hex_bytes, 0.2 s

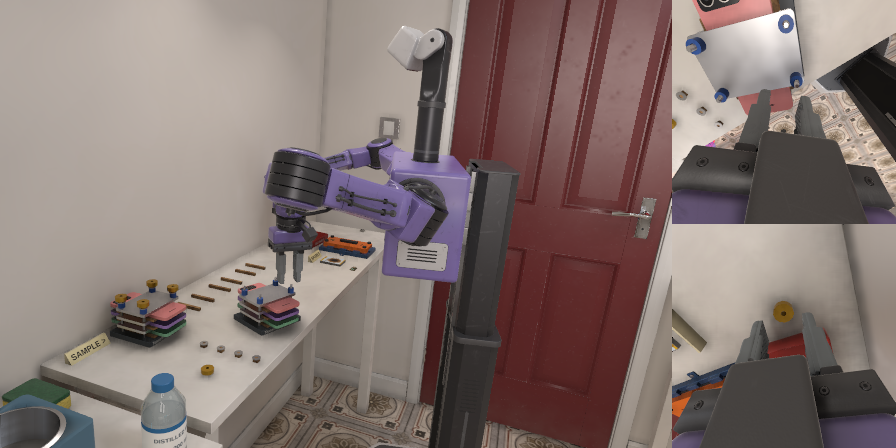R -149 512 1664, 0 100 0, -81 0 59, 40. L -86 442 1095, 0 100 0, 92 0 40, 30. Base. Camera 566, 2 27 96, 100 -6 0

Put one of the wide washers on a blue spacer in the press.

80080080080080080094262468288C800800800AEC800800800
